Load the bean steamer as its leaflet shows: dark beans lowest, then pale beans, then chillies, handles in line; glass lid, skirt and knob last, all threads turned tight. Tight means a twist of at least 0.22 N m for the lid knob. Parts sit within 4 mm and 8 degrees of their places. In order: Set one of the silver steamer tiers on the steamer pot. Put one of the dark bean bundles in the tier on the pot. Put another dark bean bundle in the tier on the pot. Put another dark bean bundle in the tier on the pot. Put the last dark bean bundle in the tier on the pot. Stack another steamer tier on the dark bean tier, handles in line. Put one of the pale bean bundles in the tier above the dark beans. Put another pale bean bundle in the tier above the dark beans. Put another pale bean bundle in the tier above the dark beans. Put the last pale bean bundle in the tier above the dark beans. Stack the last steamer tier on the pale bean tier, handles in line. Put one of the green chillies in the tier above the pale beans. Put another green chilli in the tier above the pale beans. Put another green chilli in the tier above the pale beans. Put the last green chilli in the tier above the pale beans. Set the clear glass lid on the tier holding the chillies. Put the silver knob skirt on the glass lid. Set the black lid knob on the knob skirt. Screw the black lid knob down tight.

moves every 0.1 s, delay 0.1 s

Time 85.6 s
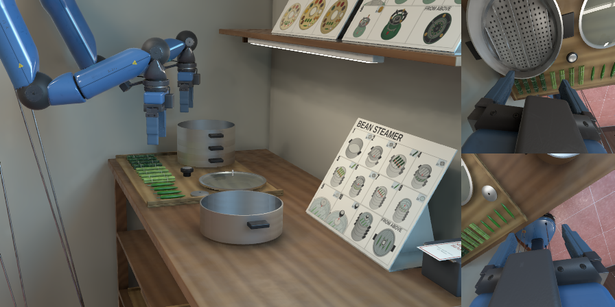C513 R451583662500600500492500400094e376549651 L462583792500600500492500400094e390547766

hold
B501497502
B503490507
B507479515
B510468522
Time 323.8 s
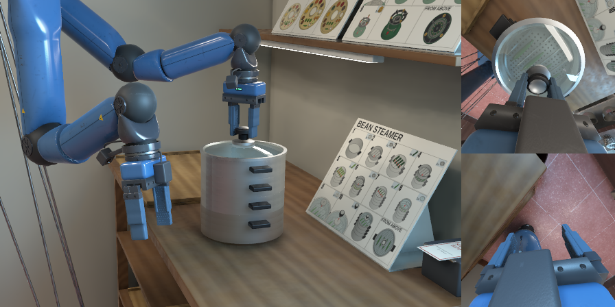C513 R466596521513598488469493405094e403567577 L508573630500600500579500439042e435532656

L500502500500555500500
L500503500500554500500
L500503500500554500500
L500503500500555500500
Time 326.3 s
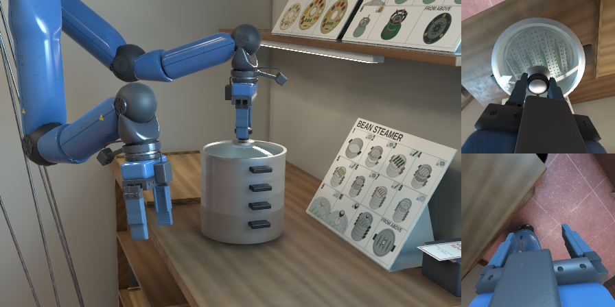C513 R466596521513598488469493405094e403567577 L508573631500600500517500599042e435531657

hold
hold
hold
L499499500500496500500
L499499500500477500500
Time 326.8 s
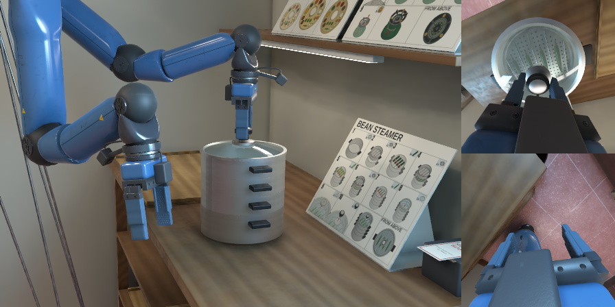C513 R466596521513598488469493405094e403567577 L509573631500600500517500599050e435531657

L500500500500457500500
L500500500500447500500
L500500500500445500500
L500500500500446500500
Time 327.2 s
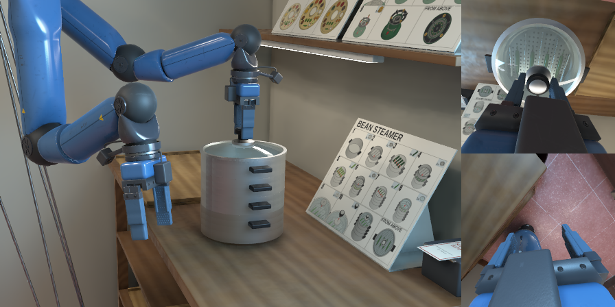C513 R466596521513598488469493405094e403567577 L508573631500600500463500593050e435531657

L500500500500446500500
L500499500500445500500
L500499500500445500500
L500500500500446500500
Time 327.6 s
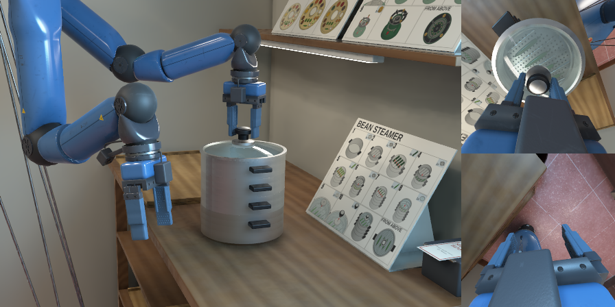C513 R466596521513598488469493405094e403567577 L509573630500600499403500525050e435532657

L499500500500446500500
L499500500500445500500
L500500500500445500500
L500500500500446500500
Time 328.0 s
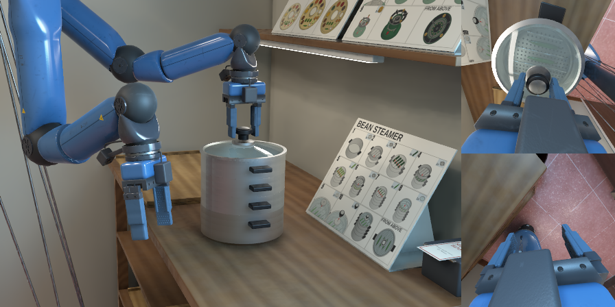C513 R466596521513598488469493405094e403567577 L508573630501600500416500445050e434532657

L500499500500446500500
L500499500500446500500
L500499500500445500500
L500500501500445500500
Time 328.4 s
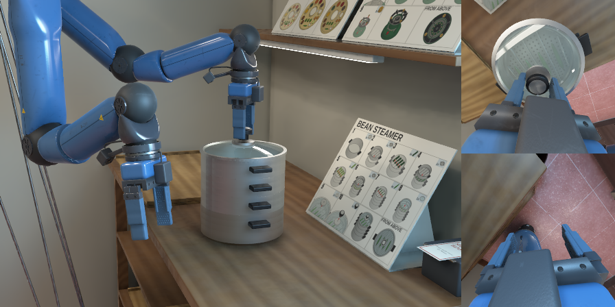C513 R466596521513598488469493405094e403567577 L509573630501600500483500401050e435532656

L500500501500446500500
L500500500500446500500
L499500500500446500500
L499500500500445500500
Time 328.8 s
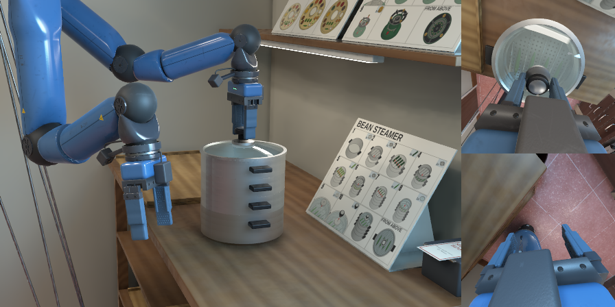C513 R466596521513598488469493405094e403567577 L509573631500600501562500421050e435531656

L500500500500445500500
L500499500500446500500
L500499500500450499500
L500500500500469499500
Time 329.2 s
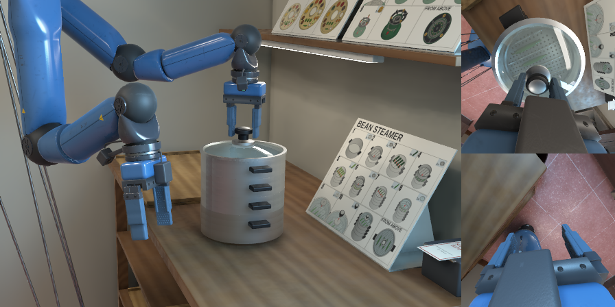C513 R466596521513598488468493405094e403567577 L508573631499600501598501482050e435531656

L499500500500489500500
hold
hold
L500500500500500500460
L500500500500500500460
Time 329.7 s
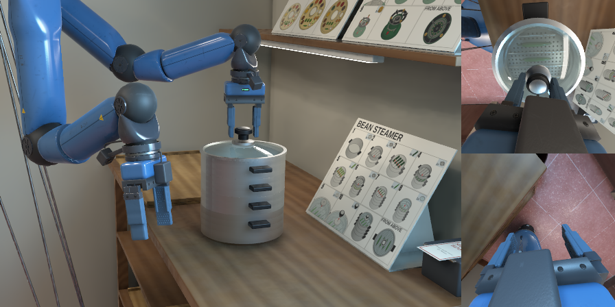C513 R466596521513598488469493405094e403567577 L508573631500600501599500510050e435531656

L500500500500500500460
L500499500500500500460
L500499500500504500490
L500500500500523500490
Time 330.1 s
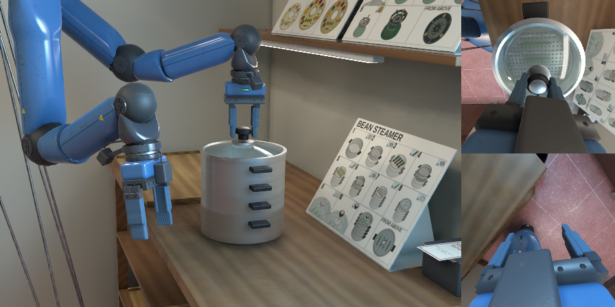C513 R466596521513598488469493405094e403567577 L508573630500600501599500510042e435531656

L500500500500544500490
L500500500499553500500
L500501500499554500500
L500501500500555500500
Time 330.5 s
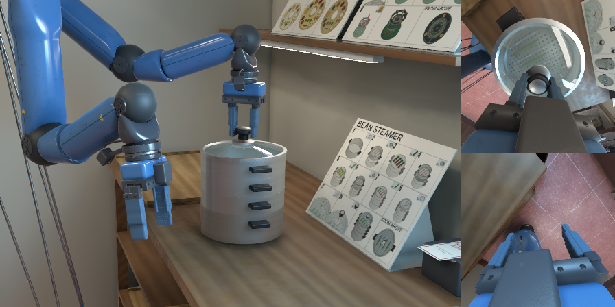C513 R466596521513598488469493405094e403567577 L508573630500600501590500457042e435532656

L500501500500555500500
L500502500500555500500
L500502500500554500500
L500502500500554500500
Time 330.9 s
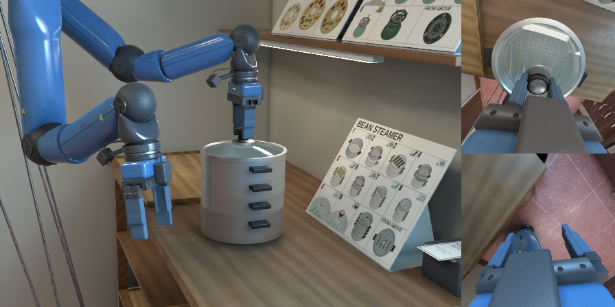C513 R466596521513598488469493405094e403567577 L508573631501600500529500404042e435532657

L500503500500555500500
L500503500500555500500
L500503500500555501500
L500503500500555501500
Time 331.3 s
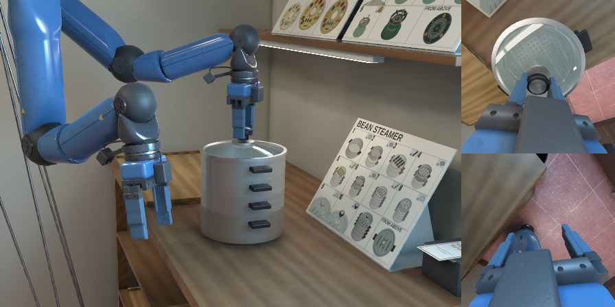C513 R466596521513598488469493405094e403567577 L508573631501600500449500414042e434532657

L500503500500554500500
L500503500500554500500
L500502499500555500500
L500502499500555500500
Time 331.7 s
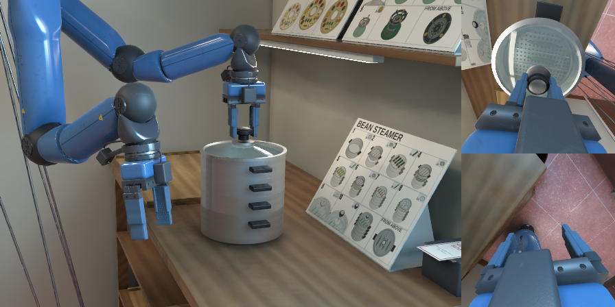C513 R466596521513598488468493405094e403567577 L508573631501600499402500479042e435532657

L500502499500555500500
L500501500500555500500
L500501500500555500500
L500501500500554500500
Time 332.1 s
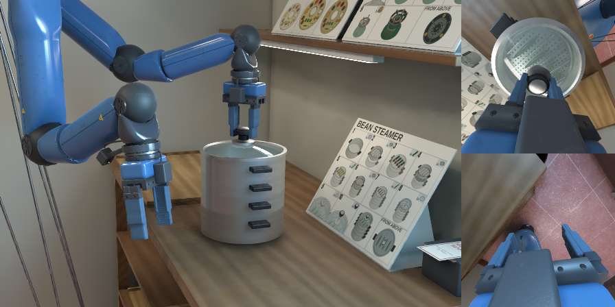C513 R466596521513598488468493405094e403567577 L509573631500600499419500559042e435532657

L500500500500554500500
L499500500500555500500
L499500500500551500500
L500499500500532500500
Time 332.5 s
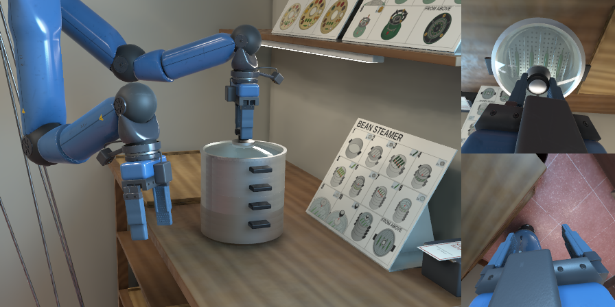C513 R466596521513598488468493405094e403567577 L508573631500600500488500599042e435532657

hold
L500499500500502500500
hold
hold
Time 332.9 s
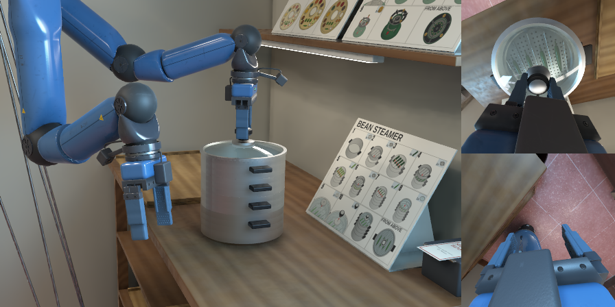C513 R466596521513598488469493405094e403567577 L509573631499600500517500599042e435531657

L500499500500500500510
L500499500500500500508
hold
L499500500
L499500500500496500500
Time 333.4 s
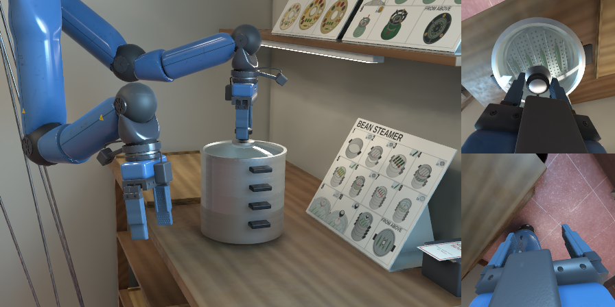C513 R466596521513598488469493405094e403567577 L509573631500600500517500599052e435531657

L499500500500477500500
L500500500500457500500
L500500500500448500500
L500500500500446500500
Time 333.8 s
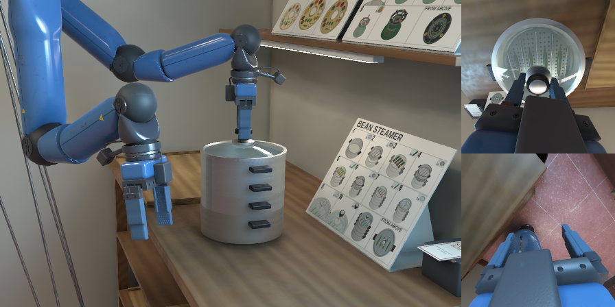C513 R466596521513598488469493405094e403567577 L508573630500600500473500596050e435532657

L500500500500446500500
L500500500500446500500
L500500500500446500500
L499500500500446500500
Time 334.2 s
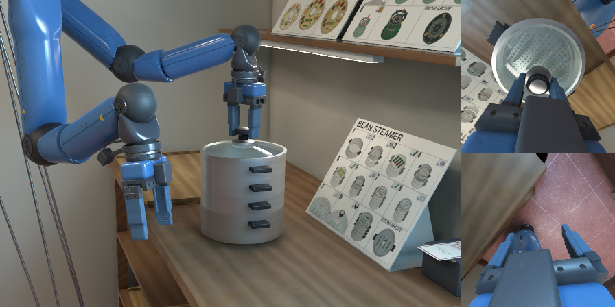C513 R466596521513598488469493405094e403567577 L509573630500600499416500555050e435532657

L499499500500446501500
L500499500500447501500
L500499501500447500500
L500500500500446500500
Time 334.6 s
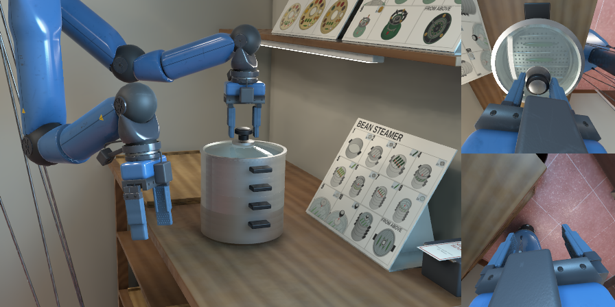C513 R466596521513598488469493405094e403567577 L508573630500600499403500477050e435532657

L500500500500446500500
L500500500500446500500
L500500500500446500500
L500500500500446500500
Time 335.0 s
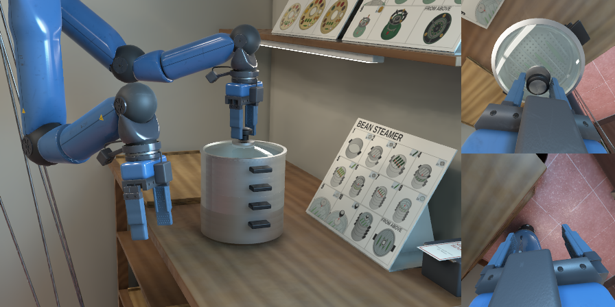C513 R466596521513598488469493405094e403567577 L509573631501600500451500413050e435532657

L500499500500446500500
L499499500500446500500
L499500500500446500500
L500500500500446500500
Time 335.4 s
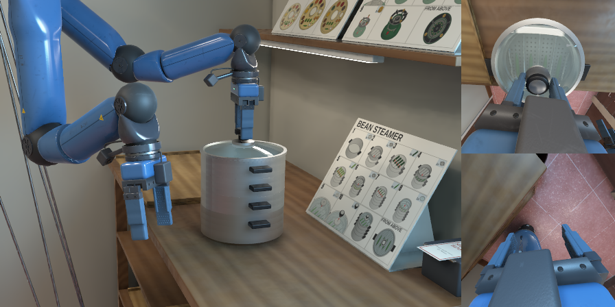C513 R466596521513598488469493405094e403567577 L509573630501600500530500405050e435532657

L500500501500446500500
L500499501500446500500
L500500500500446500500
L500500500500446500500
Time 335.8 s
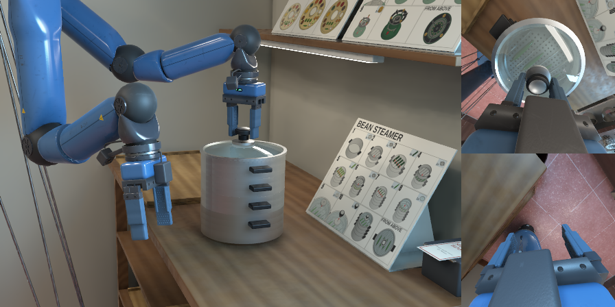C513 R466596521513598488469493405094e403567577 L508573631500600501591500458050e435532657

L499500500500446500500
L499499500500450500500
L500499500500469500500
hold
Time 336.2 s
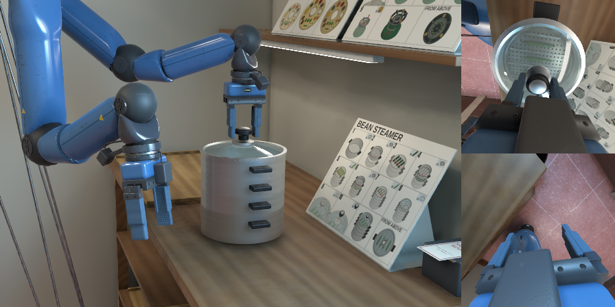C513 R466596521513598488469493405094e403567577 L508573631500600500594500535050e435531656

L500500500
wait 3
L500500500500500500460
L500500500500500500460
L500499500500500500460
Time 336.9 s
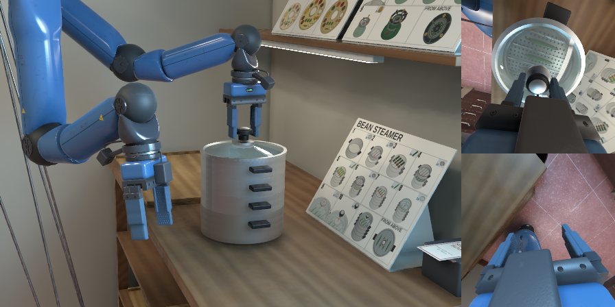C513 R466596521513598488469493405094e403567577 L509573631499600500590500544050e435531656

hold
L499499500500500500490
L499499500500500500490
L500501500500504500490
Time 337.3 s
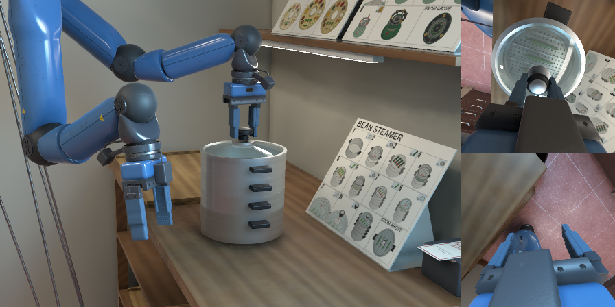C513 R466596521513598488469493405094e403567577 L508574630499600500590500544042e435531656

L500504500500511500500
L500507500500517500500
L500511501500519500500
L500512501500526500500
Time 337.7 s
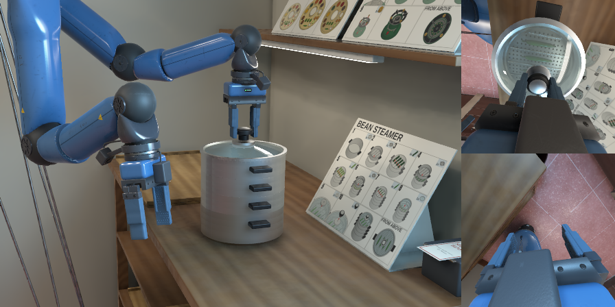C513 R465596521513598488468493405094e403567577 L509574630500600501597500523042e435531656

L500513501500538500500
L500513501500547500500
R502500500 L500513501500551500500
L500513500500551500500
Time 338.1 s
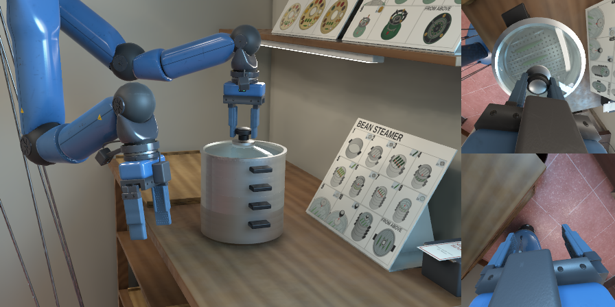C513 R465596521513598488468493405094e403567577 L508574630500600501595500468042e435531656

L500513500499551500500
L500513500499551500500
L500513500500551500500
L500512500500551500500
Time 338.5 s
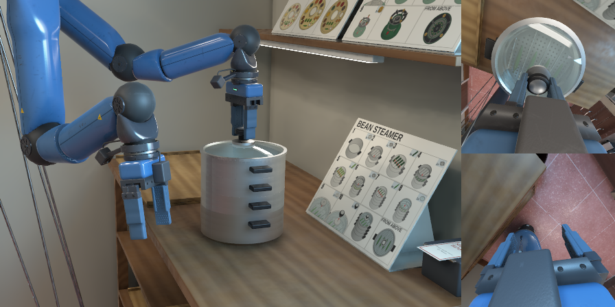C513 R465596521513598488469493405094e403567577 L508574631501600501546500411042e435531656

L500512500499551500500
L500512500500551501500
L500512500500551501500
L500512500500551501500
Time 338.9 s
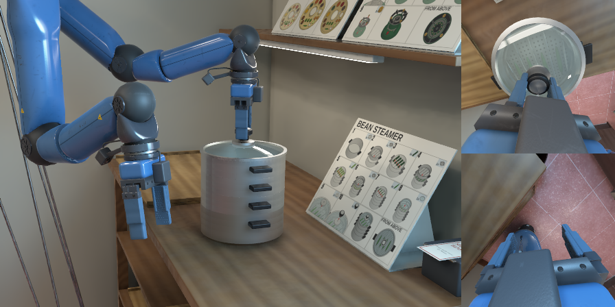C513 R465596521513598488468493405094e403567577 L508574631501600500463500407042e435532657

L500512500500551501500
L500512500500551501500
L500512499500551501500
L500512499500551501500
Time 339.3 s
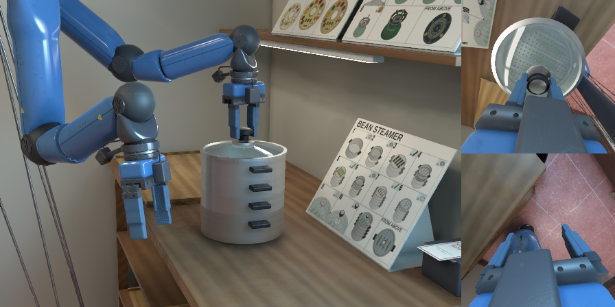C513 R465596521513598488468493405094e403567577 L508574631501600499413500450042e435532657

L500512499500551501500
L500512499501551501500
L500512499501551500500
L499512499500545500500
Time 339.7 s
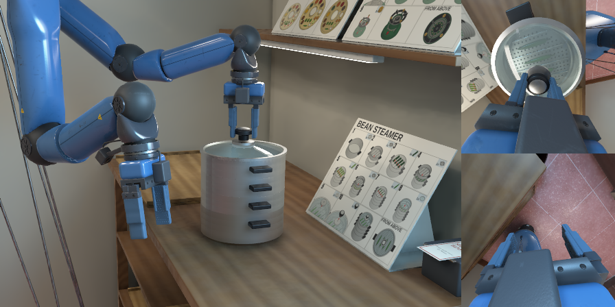C513 R465596521513598488468493405094e403567577 L509574631500600499406501533042e435531657

L499512499500534500500
L499512499500527500500
L499512499500524500500
L499512499500524500500
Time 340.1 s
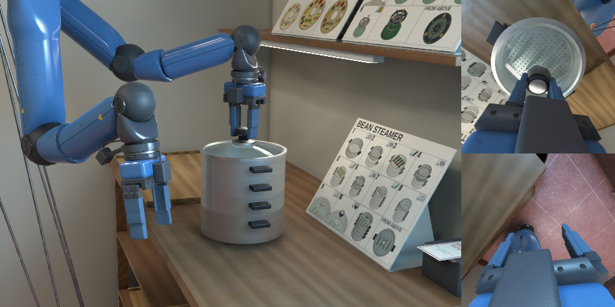C513 R465596521513598488468493405094e403567577 L509574631500600499426500567042e435531657

L499512499500524501500
L499512500500519501500
L499512500500510501500
hold
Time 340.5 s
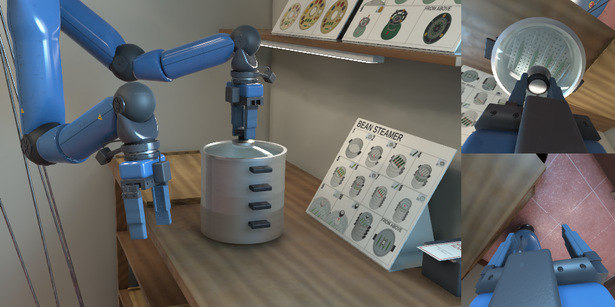C513 R465596521513598488468493405094e403567577 L509574631500600500447500585042e435531657

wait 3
L499512500500502501500
hold
hold
L499508500
L499504500
L499502500
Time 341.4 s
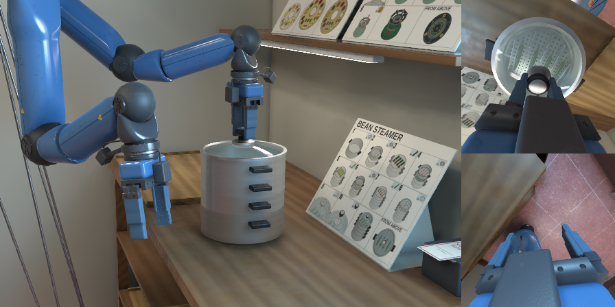C513 R465596521513598488468493405094e403567577 L509574631500600500448501585042e435531657

L499500500
hold
L499499500
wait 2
L499499500500500500538
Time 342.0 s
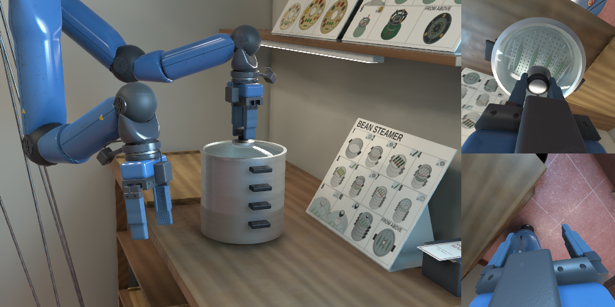C513 R466596521513598488468493405094e403567577 L509574631500600499449501586042e435532657

hold
hold
hold
L500500500
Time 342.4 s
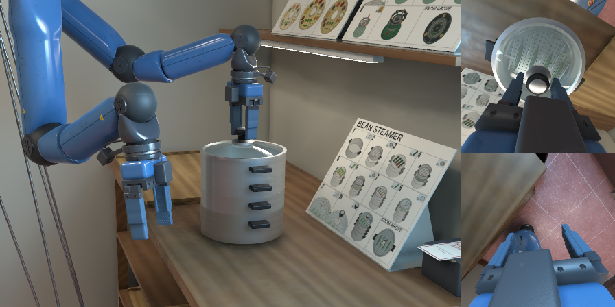C513 R466596521513598488469493405094e403567577 L508573631500600499449501586072e435532657

hold
hold
hold
L500494500500500499500
L501483499499500495500
